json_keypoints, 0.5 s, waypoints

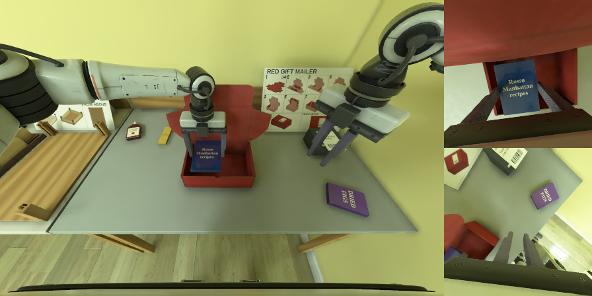R 393 -256 223, 0 0 -100, -87 -50 0, 29. L 502 55 108, 0 0 -100, -1 -100 0, 105. Base. Head 0 48. Camera 148 0 527, 67 0 -74, 0 -100 0
{"right": {"points": [393.7, -255.8, 342.6, 414.8, -243.6, 222.6, 372.1, -268.1, 222.7]}, "left": {"points": [502.8, 54.7, 228.5, 501.4, -7.2, 108.3, 503.1, 117.4, 108.7]}, "base": [0.0, 0.0, 0.000], "head": [-0.001, 0.838]}

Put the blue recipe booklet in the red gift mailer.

{"right": {"points": [393.6, -255.4, 341.9, 414.6, -243.2, 221.8, 372.0, -267.6, 222.0]}, "left": {"points": [505.9, 55.7, 152.6, 504.2, -3.8, 32.3, 506.6, 116.2, 32.8]}, "base": [-0.1, 0.0, 0.000], "head": [-0.002, 0.837]}
